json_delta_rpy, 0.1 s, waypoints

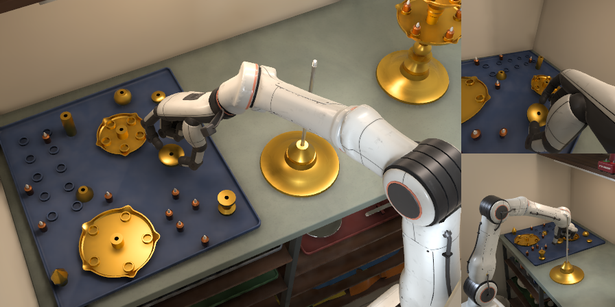R 665 147 49, -5 32 -94, 96 29 4, 28, tips 24 33 158, 24 100 157, 9 64 90, -15 60 80, -31 60 72. Base. Camera -40 506 1182, 46 -34 -82, -60 -80 -1

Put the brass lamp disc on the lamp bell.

{"arm": {"position": {"x": -18.0, "y": -8.5, "z": 51.1}, "rotation": {"roll": 0.0, "pitch": 0.0, "yaw": 0.9}, "grip": 0.09, "thumb": {"thumb_x": 0.7, "thumb_y": 14.9, "thumb_z": -4.9}, "index": {"index_x": 2.1, "index_y": -13.8, "index_z": -5.1}, "middle": {"middle_x": 0.0, "middle_y": 0.1, "middle_z": 0.0}, "ring": {"ring_x": -0.3, "ring_y": 0.4, "ring_z": -0.1}, "little": {"little_x": 0.6, "little_y": 0.0, "little_z": -0.2}}, "base": {"forward": 0.0, "left": -0.2, "turn_left": 0.0}}
